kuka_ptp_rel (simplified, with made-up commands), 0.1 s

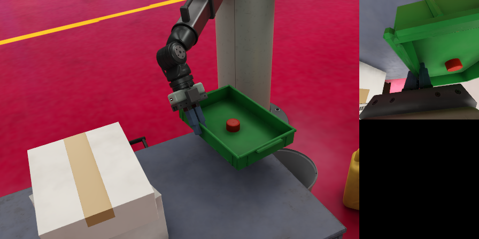R joints 15 78 144 126 33 -59 -67, 878 -115 663, 46 36 -81, -64 77 -2, 9. Camera 1712 13 1307, -79 -17 -58, -14 98 -10

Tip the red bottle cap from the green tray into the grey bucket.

PTP_REL {A1 -0.91, A2 0.01, A3 -6.4, A4 -6.3, A5 -0.91, A6 -0.53, A7 -1.06}
GRIP(0.0)
